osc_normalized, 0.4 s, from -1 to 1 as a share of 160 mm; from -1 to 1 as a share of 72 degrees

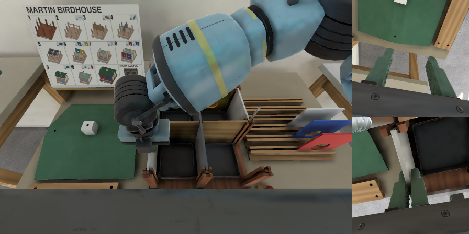R 348 72 910, 1 1 -100, 1 -100 -1, 5. L 424 410 1103, -1 1 -100, -100 -2 1, 50. Base. Head 0 56. Camera 179 0 1316, 57 0 -83, 0 -100 0

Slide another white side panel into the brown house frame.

[0.000, -0.002, -0.003, -0.002, 0.001, 0.000, 0.45, 0.000, 0.000, 0.000, 0.000, 0.000, 0.000, 0.09, 0.000, 0.000, 0.000, 0.000, 0.000]
